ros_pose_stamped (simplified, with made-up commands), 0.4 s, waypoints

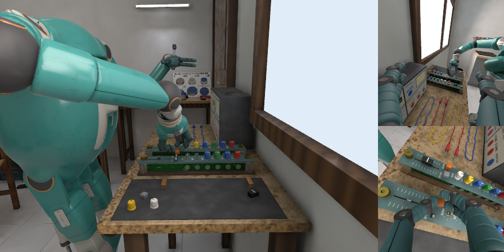R 376 -138 74, 4 65 -76, 90 31 32, 5, tips 0 -13 145, 12 5 146, -12 12 147. L 368 293 339, 29 -96 -7, -96 -29 4, 126, tips 0 75 145, 12 -74 147, -12 -74 147. Base. Camera 425 -809 314, -1 97 -25, 100 1 -2
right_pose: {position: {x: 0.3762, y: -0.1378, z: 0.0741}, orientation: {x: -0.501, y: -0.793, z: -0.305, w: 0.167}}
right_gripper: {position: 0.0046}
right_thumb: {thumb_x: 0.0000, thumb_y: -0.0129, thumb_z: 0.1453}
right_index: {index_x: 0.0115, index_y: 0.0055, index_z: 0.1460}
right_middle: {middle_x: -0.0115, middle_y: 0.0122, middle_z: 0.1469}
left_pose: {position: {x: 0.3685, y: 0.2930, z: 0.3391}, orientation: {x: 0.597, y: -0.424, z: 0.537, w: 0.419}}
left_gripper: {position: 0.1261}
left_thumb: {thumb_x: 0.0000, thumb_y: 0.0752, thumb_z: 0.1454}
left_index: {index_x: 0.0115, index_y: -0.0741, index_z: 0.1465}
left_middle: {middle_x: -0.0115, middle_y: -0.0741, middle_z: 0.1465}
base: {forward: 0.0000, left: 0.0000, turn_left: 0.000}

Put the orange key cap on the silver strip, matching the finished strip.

right_pose: {position: {x: 0.3717, y: -0.1380, z: 0.0689}, orientation: {x: -0.510, y: -0.784, z: -0.325, w: 0.141}}
right_gripper: {position: 0.0000}
right_thumb: {thumb_x: 0.0000, thumb_y: -0.0100, thumb_z: 0.1443}
right_index: {index_x: 0.0115, index_y: 0.0054, index_z: 0.1460}
right_middle: {middle_x: -0.0115, middle_y: 0.0074, middle_z: 0.1452}
left_pose: {position: {x: 0.3682, y: 0.2930, z: 0.3394}, orientation: {x: 0.597, y: -0.424, z: 0.538, w: 0.419}}
